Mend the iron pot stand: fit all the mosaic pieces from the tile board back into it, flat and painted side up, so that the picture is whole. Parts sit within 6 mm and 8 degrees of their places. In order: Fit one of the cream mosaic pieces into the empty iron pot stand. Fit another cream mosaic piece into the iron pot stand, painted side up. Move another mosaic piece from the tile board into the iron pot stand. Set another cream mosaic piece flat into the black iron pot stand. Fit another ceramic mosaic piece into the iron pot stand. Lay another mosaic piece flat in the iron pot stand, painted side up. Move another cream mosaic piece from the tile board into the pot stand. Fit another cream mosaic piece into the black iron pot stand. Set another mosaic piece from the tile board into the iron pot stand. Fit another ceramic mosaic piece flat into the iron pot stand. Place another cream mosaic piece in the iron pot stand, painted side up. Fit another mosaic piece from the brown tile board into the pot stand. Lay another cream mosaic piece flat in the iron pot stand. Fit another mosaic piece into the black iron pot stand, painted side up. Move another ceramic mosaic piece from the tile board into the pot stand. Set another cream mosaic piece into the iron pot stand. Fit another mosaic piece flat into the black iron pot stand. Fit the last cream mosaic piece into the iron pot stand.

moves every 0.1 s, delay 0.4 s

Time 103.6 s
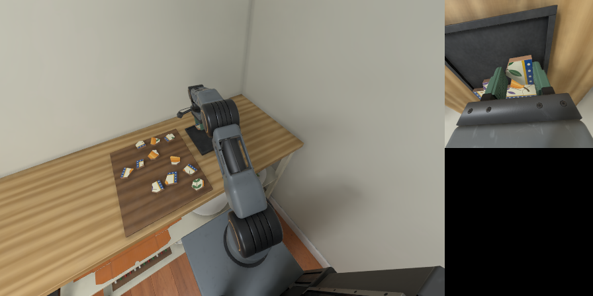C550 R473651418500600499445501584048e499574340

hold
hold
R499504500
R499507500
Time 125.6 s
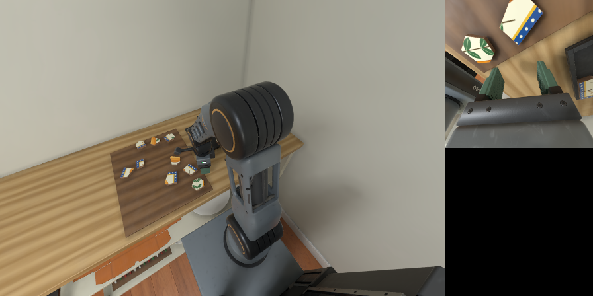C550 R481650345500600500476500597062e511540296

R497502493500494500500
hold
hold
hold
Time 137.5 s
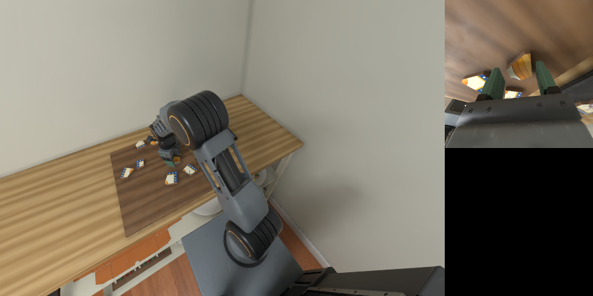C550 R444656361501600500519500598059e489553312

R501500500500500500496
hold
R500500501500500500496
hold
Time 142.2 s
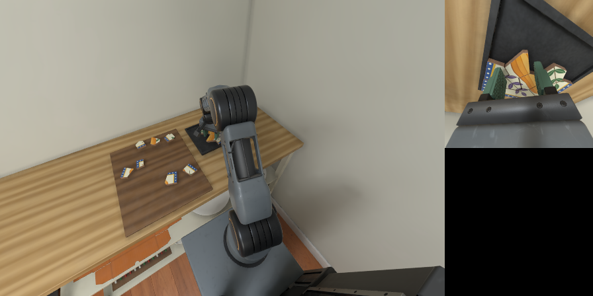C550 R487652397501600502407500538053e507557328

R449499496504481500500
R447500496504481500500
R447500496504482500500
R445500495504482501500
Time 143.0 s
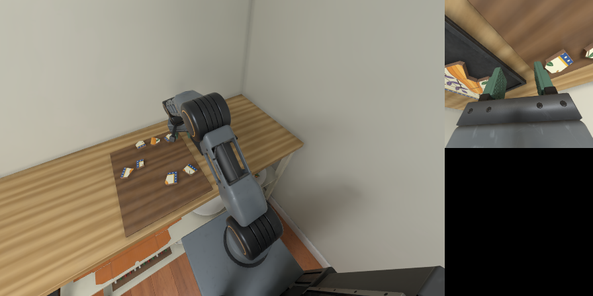C550 R448649394500599512401501490053e491562325

R442500493504481502500
R442500493503482502500
R447500492503484502500
R455500493503486503500
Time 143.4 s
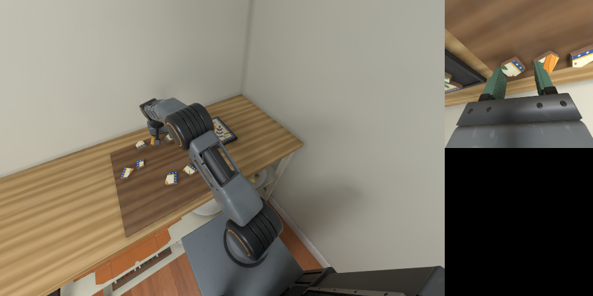C550 R421649392494598516408501460053e478572325

R468500495502490502500
R480500497501494501500
R491500499
R497500499500499501500
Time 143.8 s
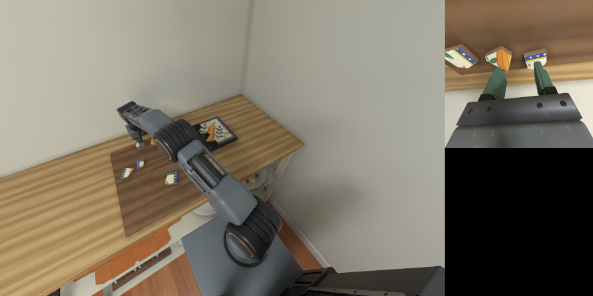C550 R401649389488598518419501441053e470582325

R500499500
hold
hold
hold
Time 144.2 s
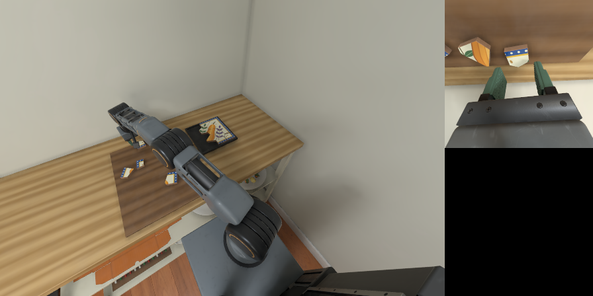C550 R393649388485597519424501435053e465591325

R501508500
R501516500
R500520500
R500518501
R500515500
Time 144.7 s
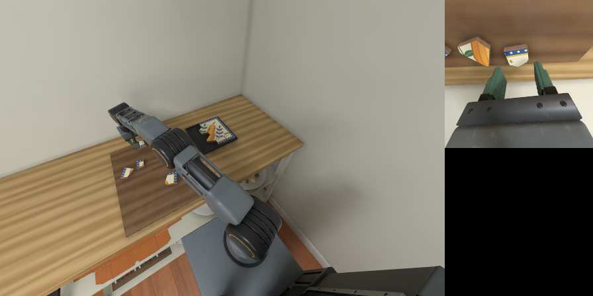C550 R393649388485597518424500435053e465590325

R500510500500500500496
R500505500
R500503500
hold
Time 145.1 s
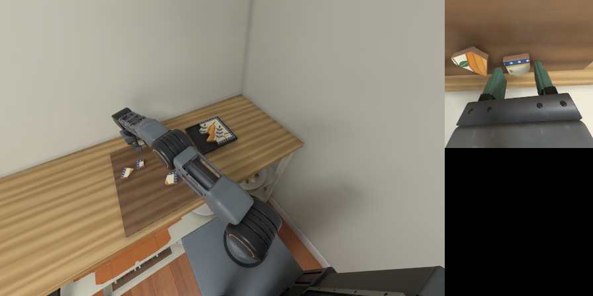C550 R393656388485597518424500435053e465592325

R500500500500500500496
hold
R500500500500500500496
hold
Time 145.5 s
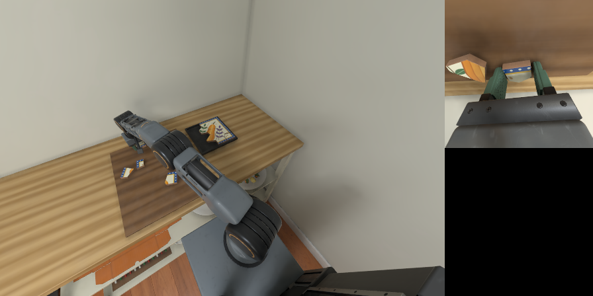C550 R393659388485597518424500435049e464594326

R500500500500500500496
hold
hold
R500494500
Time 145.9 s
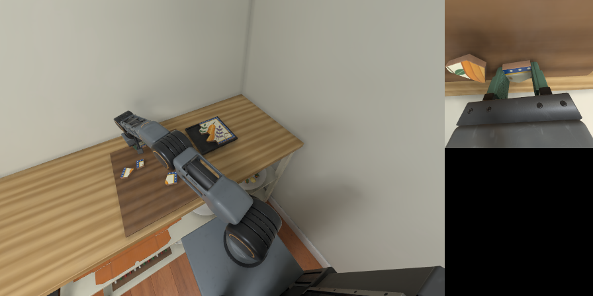C550 R393659388485597518424500435043e464594326

R502488498500498500500
R509489489500485500500
R517494479500472500500
R522500473500466500500
R522505473500468500500
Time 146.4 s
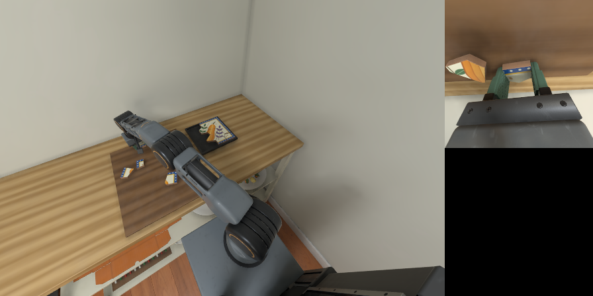C550 R393659388485597518424500435042e464593325

R515508483500479499500
R506507494
R500505499
R500504500499500500512
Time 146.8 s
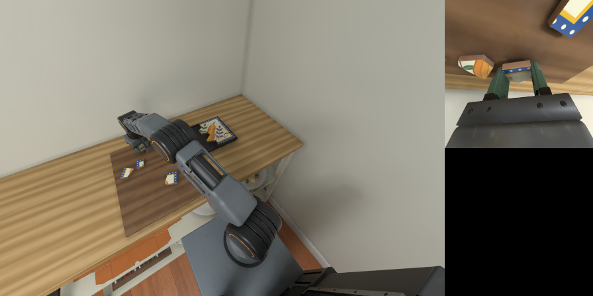C550 R399656380479597513450500414042e469579322

hold
hold
hold
hold
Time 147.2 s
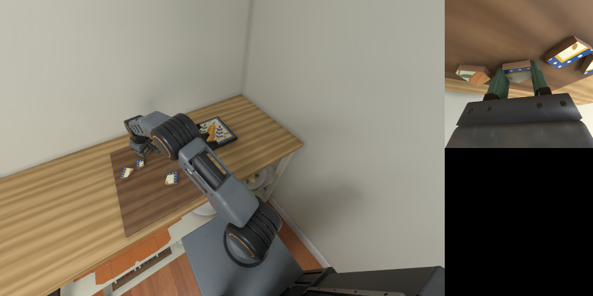C550 R403659376478597509466501406042e472575321

hold
hold
hold
R500492500
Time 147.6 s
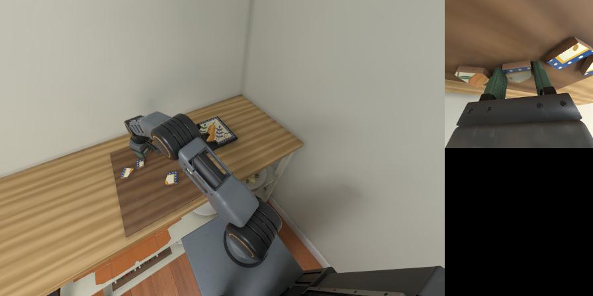C550 R403659376478597508466500406054e472575322

R500484500500501500509
R501480502500504499500
R502483503499509498500
R503487505498518496500
R504492506497526495500
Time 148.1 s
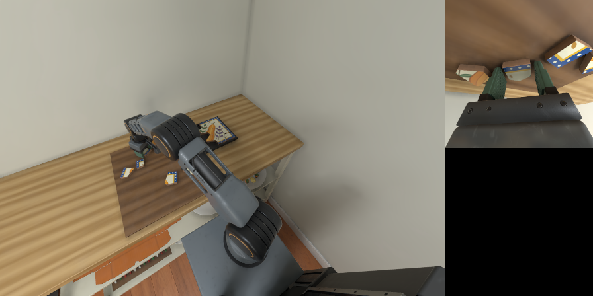C550 R403657376478597508466500406054e472575321

R505496505496531494500
R504500503495534494500
R503501499494535495500
R501502497494534496500
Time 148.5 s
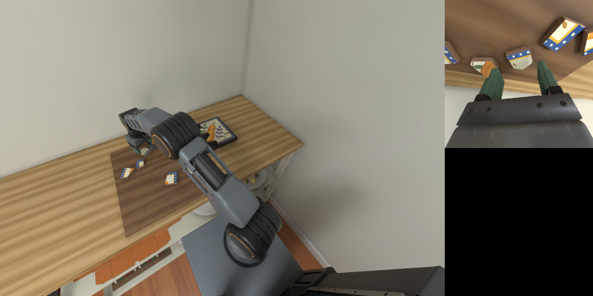C550 R404651377484598510449500414063e472573320

R499503495494531497500
R497505495494527498500
R497505496496519499500
R498504497497512499500
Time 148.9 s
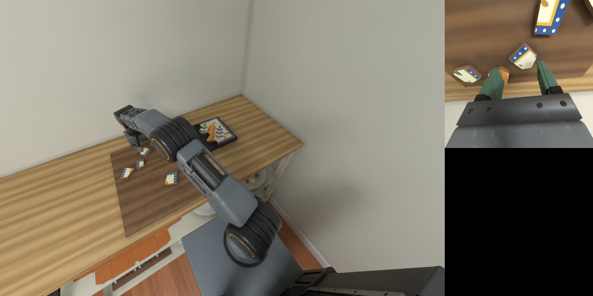C550 R405650378497600506411500454063e469579322

hold
R499501500
hold
hold
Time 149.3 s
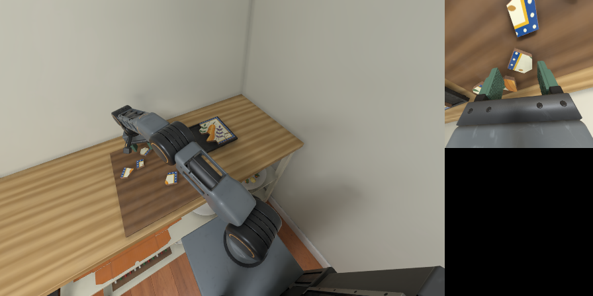C550 R404652376500600501402501481063e467583323

R500508500500500500497
R500515500
R500515500
R500509500500500500496
R501504500500500500496
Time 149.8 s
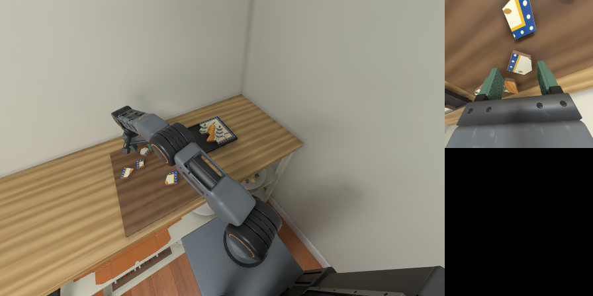C550 R404653376501600500401501483063e467584323

R500502500
R500501500500500501496
hold
R500500500500500500496
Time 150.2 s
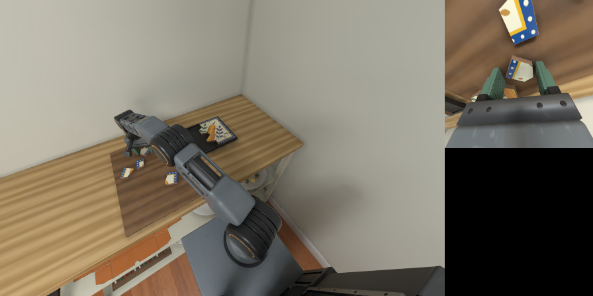C550 R404658376501600500401501483059e466586324

hold
hold
R500493500
R501487501500499500496
